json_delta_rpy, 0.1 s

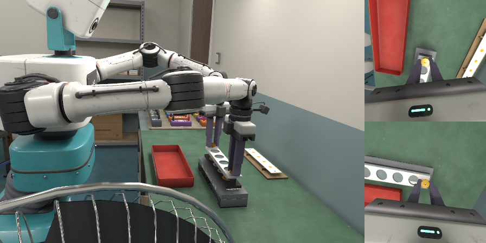R 576 -63 119, 0 0 -100, 3 -100 0, 27. L 578 180 120, 0 -1 -100, 94 35 -1, 26. Base. Camera 250 -810 483, 19 95 -26, 98 -18 5

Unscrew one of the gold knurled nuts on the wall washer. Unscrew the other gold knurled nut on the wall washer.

{"right": {"rotation": {"roll": 0.0, "pitch": 0.0, "yaw": 2.2}, "grip": 0.33}, "left": {"rotation": {"roll": 0.0, "pitch": 0.0, "yaw": 2.5}, "grip": 0.32}}
